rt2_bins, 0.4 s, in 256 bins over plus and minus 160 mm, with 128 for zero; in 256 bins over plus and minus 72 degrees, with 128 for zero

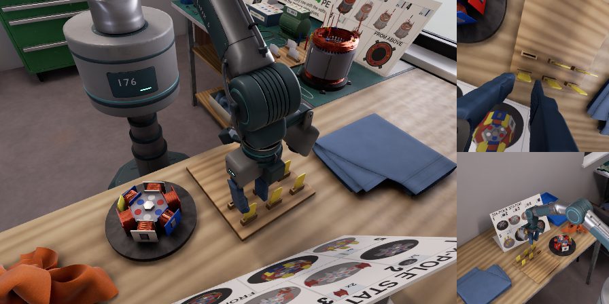R 708 193 903, -4 11 -99, -25 96 12, 34. Camera 994 8 1358, -65 26 -71, 34 94 3

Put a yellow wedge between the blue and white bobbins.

0 129 130 125 128 128 128 159
